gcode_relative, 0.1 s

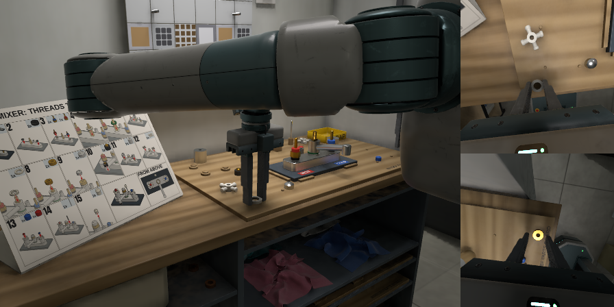R 496 -478 55, 0 0 -100, -100 -5 0, 45. L 456 150 35, 0 0 -100, 5 -100 0, 31. Base. Camera -225 639 398, 81 -50 -29, -53 -85 0

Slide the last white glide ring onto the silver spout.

T2 G91 G1 X7.1 Y-16.8 Z11.6 A0.0 B0.0 C0.0 S0.0
